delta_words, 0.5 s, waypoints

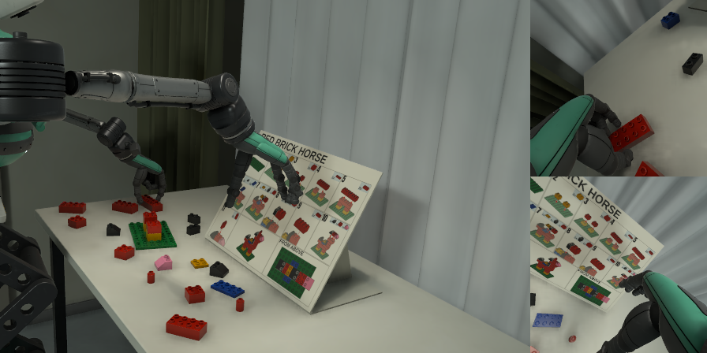R 9 318 982, 0 100 0, 87 0 49, 96, tips 15 -12 123, 21 106 124, 4 106 125, -13 107 122, -28 104 102. L -293 511 1520, 0 100 0, -79 0 -61, 24, tips 15 -19 124, 15 -73 125, 7 -43 74, -10 -41 66, -21 -39 60. Camera 537, 2 27 96, 100 -6 0

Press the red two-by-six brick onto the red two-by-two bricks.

R right 0 L down 10 close 10t500495500i500507500m500500500r500500500l499500500
